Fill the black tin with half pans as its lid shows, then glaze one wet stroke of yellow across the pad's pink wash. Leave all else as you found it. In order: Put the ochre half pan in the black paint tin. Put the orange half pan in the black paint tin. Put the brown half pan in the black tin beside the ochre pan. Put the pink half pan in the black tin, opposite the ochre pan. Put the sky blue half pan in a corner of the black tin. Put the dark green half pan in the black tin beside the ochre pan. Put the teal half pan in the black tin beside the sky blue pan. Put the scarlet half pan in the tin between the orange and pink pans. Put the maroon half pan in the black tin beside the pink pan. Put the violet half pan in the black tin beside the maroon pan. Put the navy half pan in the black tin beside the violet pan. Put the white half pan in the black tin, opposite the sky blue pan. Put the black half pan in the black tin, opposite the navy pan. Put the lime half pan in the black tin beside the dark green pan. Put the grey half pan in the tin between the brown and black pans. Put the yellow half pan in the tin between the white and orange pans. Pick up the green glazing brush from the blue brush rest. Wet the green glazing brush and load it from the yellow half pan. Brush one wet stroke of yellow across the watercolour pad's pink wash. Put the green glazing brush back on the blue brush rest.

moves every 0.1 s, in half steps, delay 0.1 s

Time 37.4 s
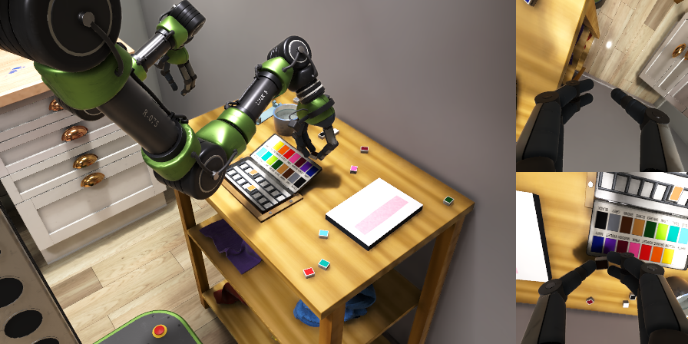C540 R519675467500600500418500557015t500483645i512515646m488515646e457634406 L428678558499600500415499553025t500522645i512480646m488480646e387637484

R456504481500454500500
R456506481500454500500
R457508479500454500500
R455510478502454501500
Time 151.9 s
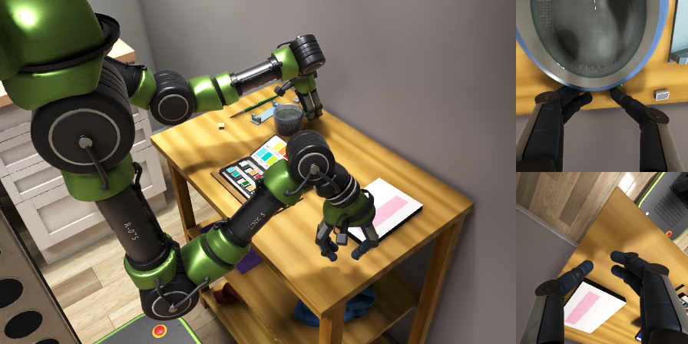C540 R528679395500600500402500521024t500479645i512521647m488520647e445675377 L523688532520598509462499593025t500521645i512479647m488479647e436643484

hold
L494506499
Lt500502501
L494502499
L496498500
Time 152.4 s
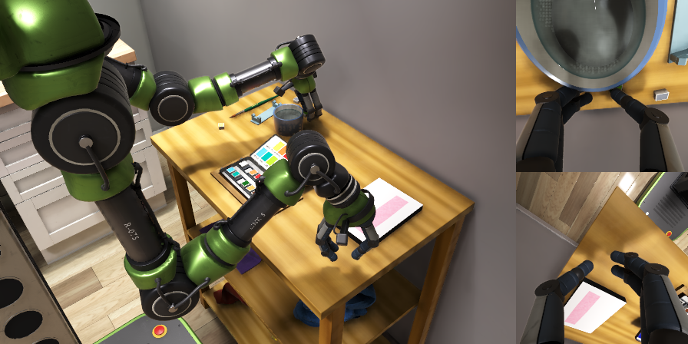C540 R528679395500600500402500521024t500479645i512521647m488520647e445675377 L523688532519598509462499593025t500521646i512479647m488479647e436643484

L496492503496498503500
L498486508495498509500
L498482517492496516500
L497484523490496524500t500499499
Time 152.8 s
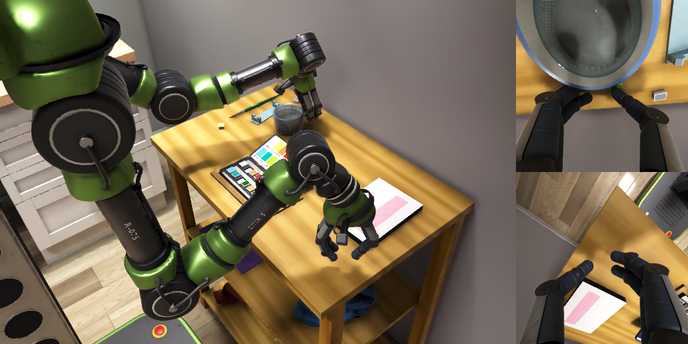C540 R528679395500600500402500521024t500479645i512521647m488520647e445675377 L522687532516598507461500592027t500523646i512479647m488479647e439639486

L491490522489496526500
L487498520491496522500
L489504512494498515500
L492508507
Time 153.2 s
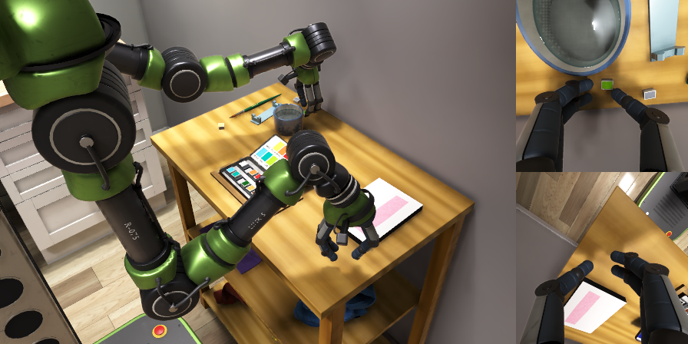C540 R528679395500600500402500521024t500479645i512521647m488520647e445675377 L521686536502600501459500591026t500522646i512479647m488479647e446627490

L495506502
L496504500
L496502498
L496502498
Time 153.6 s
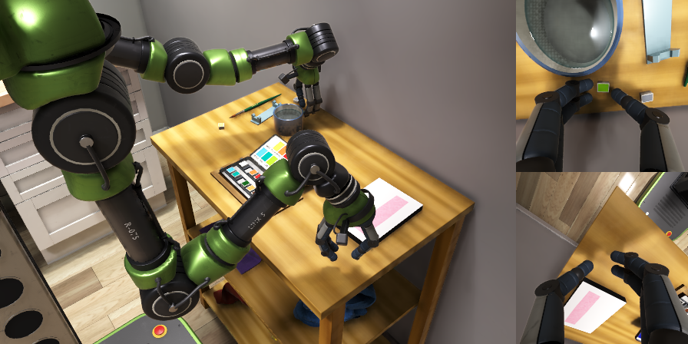C540 R528679395500600500402500521024t500479645i512521647m488520647e445675377 L521687537500600500459500591026t500522645i512479647m488479647e447626491

hold
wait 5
L496498500
hold
hold
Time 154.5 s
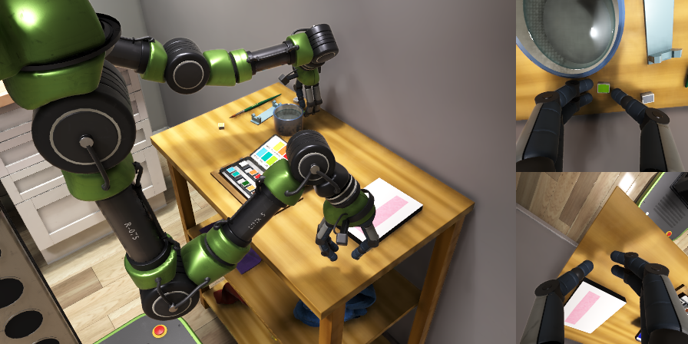C540 R528679395500600500402500521024t500479645i512521647m488520647e445675377 L521688536500600500459500591026t500522645i512479647m488479647e446626490

L496504500500498500500
L495512502500496500500
L495514502
L495514502
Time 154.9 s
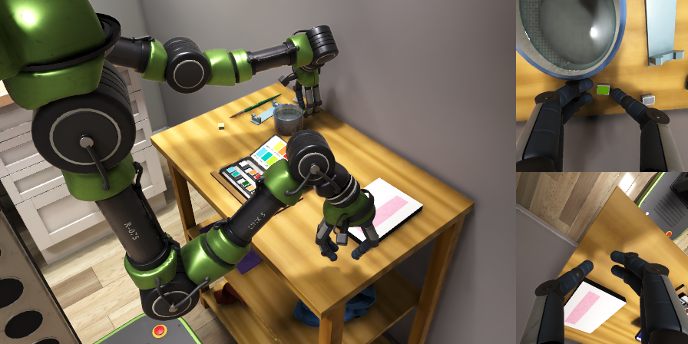C540 R528679395500600500402500521024t500479645i512521647m488520647e445675377 L520689537500600500457500590026t500522645i512479647m488479647e447625491

L497508501498498499500
L497504501t500496500i500505500m500505500
Lt500495500i500506500m500506500
L496502500t500495500i500506500m500506500
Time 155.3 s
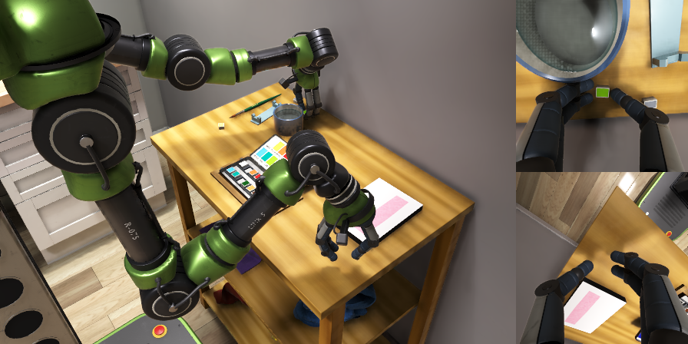C540 R528679395500600500402500521024t500479645i512521647m488520647e445675377 L520691537500600500457500590020t500519645i512482647m488482647e447624491

Lt500495500i500505500m500505500
Lt500497499i500503499m500503499
Lt500496498i500504498m500503498
Lt500495498i500506498m500505498
hold
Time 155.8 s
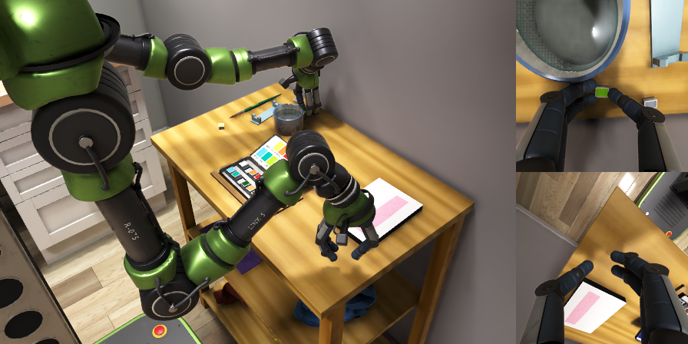C540 R528679395500600500402500521024t500479645i512521647m488520647e445675377 L520691537500600500457500590015t500517645i512484647m488485646e447624491

L496500498m500504499
L496494498
L496484498
L496472498501502498500
L497460496501504498500
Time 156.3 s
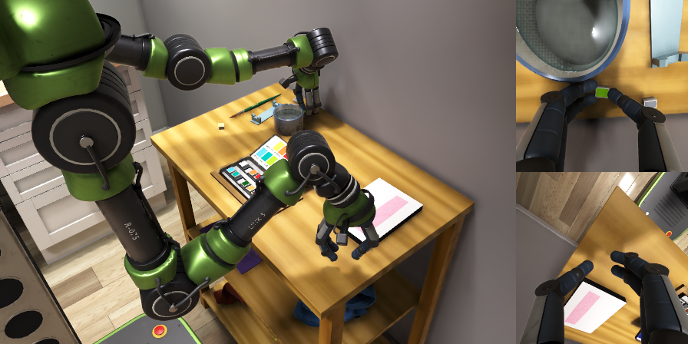C540 R528679395500600500402500521024t500479645i512521647m488520647e445675377 L520690537500600500457500590014t500517645i512485647m488486646e447625491

L498448490500510500500
L502438483500516500500
L501428469500526500500
L495424454500534500500
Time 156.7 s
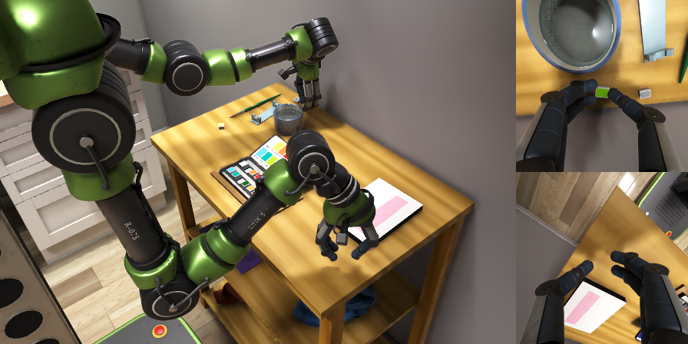C540 R528679395500600500402500521024t500479645i512521647m488520647e445675377 L521680535501600500463500593014t500517645i512485647m488486646e445629489

L479436441500540500500
L467454435500544500500
L455476426500544500500
L449488425500544500500
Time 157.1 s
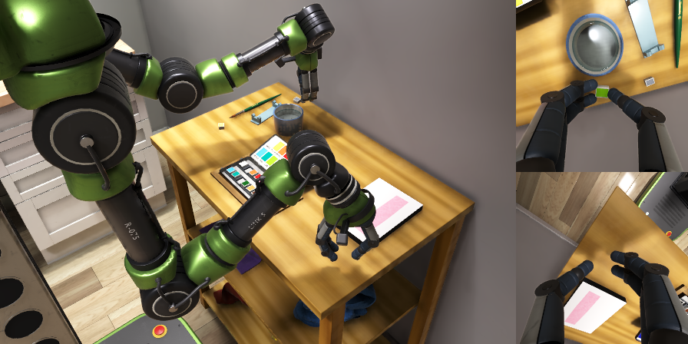C540 R528679395500600500402500521024t500479645i512521647m488520647e445675377 L518670525501600500486500599014t500517645i512485647m488486646e439640483

L445498421500544500500
L442506422499544502500
L441512419499544502500
L438516420499542502500
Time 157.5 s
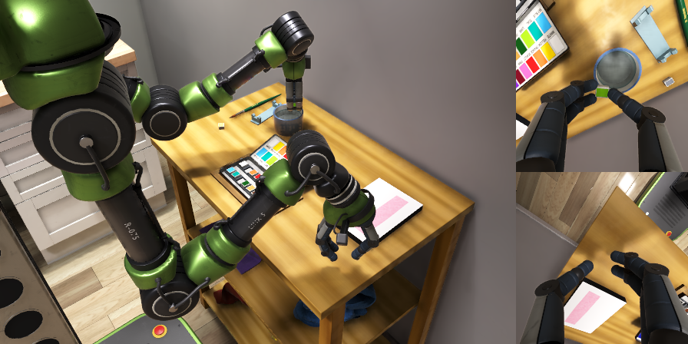C540 R528679395500600500402500521024t500479645i512521647m488520647e445675377 L510670513501600500510500600014t500517645i512485647m488486646e431650477

L438518417500542500500
L435518418500542500500
L435520418500544500500
L435522418499544502500
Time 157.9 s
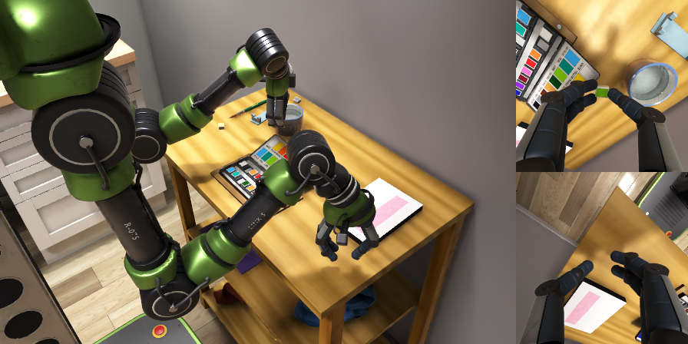C540 R528679395500600500402500521024t500479645i512521647m488520647e445675377 L498673497501600500538500592014t500517645i512485647m488486646e416662468

L435524418499544502500
L436524416499544502500
L436524416498544499500
L435524418498542499500
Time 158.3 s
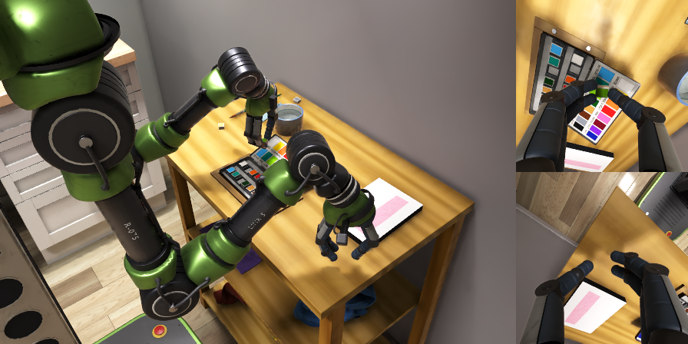C540 R528679395500600500402500521024t500479645i512521647m488520647e445675377 L487678482500600500561500579014t500517645i512485647m488486646e402669463

L437522423500540500500
L443522429499536502500
L457524448499528502500
L472526467497518501500
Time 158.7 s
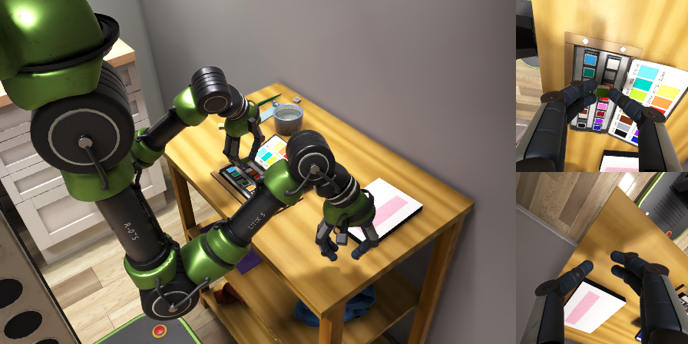C540 R528679395500600500402500521024t500479645i512521647m488520647e445675377 L477682468500600500578500562014t500517645i512485647m488486646e390673461

L486522484
L494516494
L498510499
L497506501
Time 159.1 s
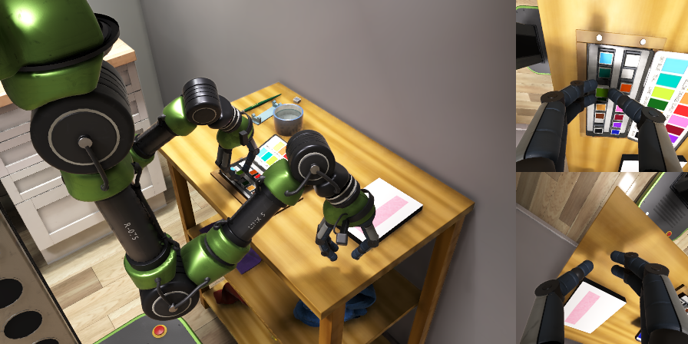C540 R528679395500600500402500521024t500479645i512521647m488520647e445675377 L475685466500600499582501558014t500517645i512485647m488486646e386674461

hold
L497502501
hold
hold
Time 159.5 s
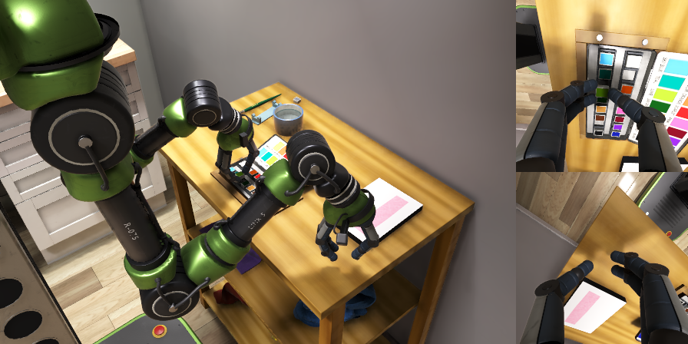C540 R528679395500600500402500521024t500479645i512521647m488520647e445675377 L475686466500600499582501558014t500517645i512485647m488486646e386674461

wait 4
L500500500
hold
hold
hold
L499502502
L499506502501498498500
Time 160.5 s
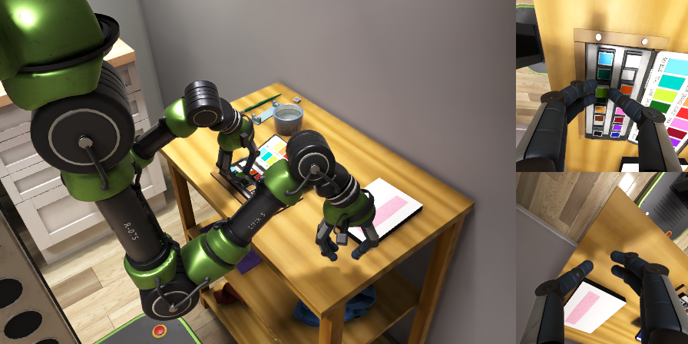C540 R528679395500600500402500521024t500479645i512521647m488520647e445675377 L475686466500600499582501558014t500517645i512485647m488486646e386674461

L500508500
L498508499
L498506499
L497504501t500496499i500504499m500502500
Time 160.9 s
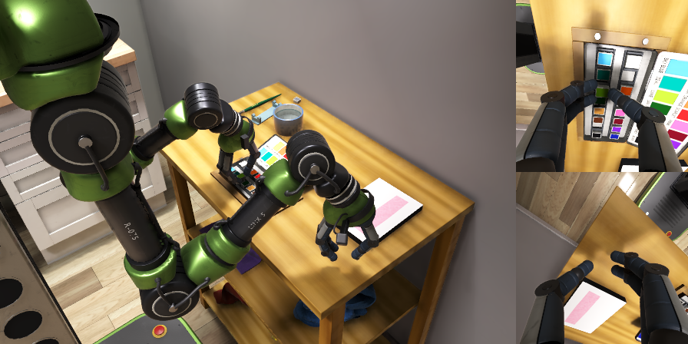C540 R528679395500600500402500521024t500479645i512521647m488520647e445675377 L475688466500600500581500558014t500517645i512485647m488486646e385674461

L497502501t500499500i500501500m500501500
L497502501t500501500i500499500m500499500
Lt500502500i500498500m500498500
Lt500503500i500497500m500497500
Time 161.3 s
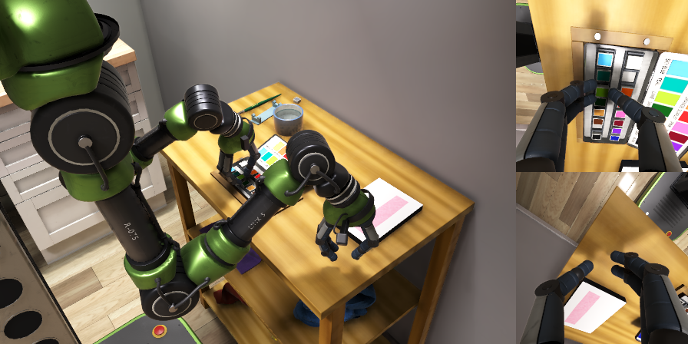C540 R528679395500600500402500521024t500479645i512521647m488520647e445675377 L475689466500600500581500558017t500518646i512484647m488485647e385674461

hold
Li500497500
hold
Li500497500m500498500
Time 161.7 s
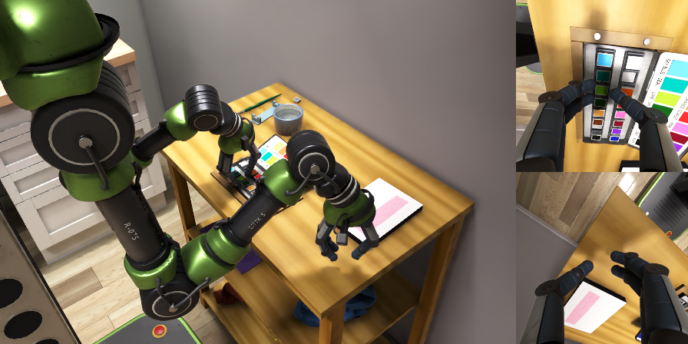C540 R528679395500600500402500521024t500479645i512521647m488520647e445675377 L475689466500600500581500559021t500520646i512483647m488483647e385674461

L498498499
L498492499i500497501
L497484501i500496501m500498500
L500474504500498500500i500497500m500499500
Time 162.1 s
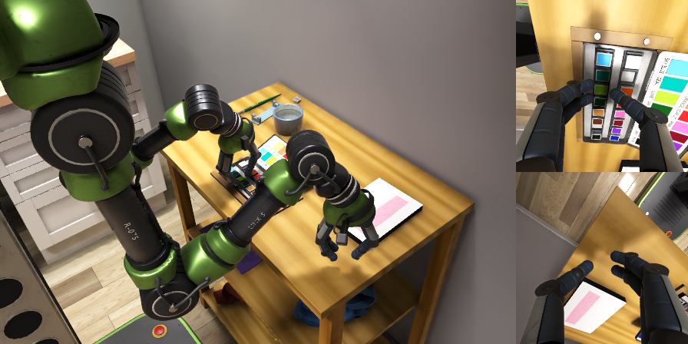C540 R528679395500600500402500521024t500479645i512521647m488520647e445675377 L475688466500600500581500558023t500520646i512480647m488481647e385674461

L502470513500496500500t500501500i500499500m500499500
L512470529500488500500m500499500
L520472547498480499500
L531472569497470496500
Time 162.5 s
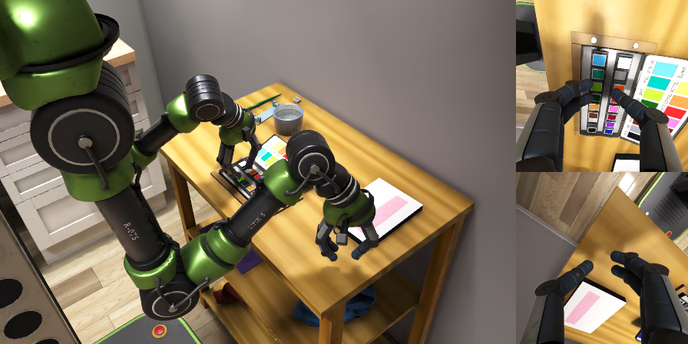C540 R528679395500600500402500521024t500479645i512521647m488520647e445675377 L477683470500600499577500563025t500521646i512479647m488480647e390673461

L539470589496462495500
L544470600496458495500
L546470606496456495500
L548470607497456494500
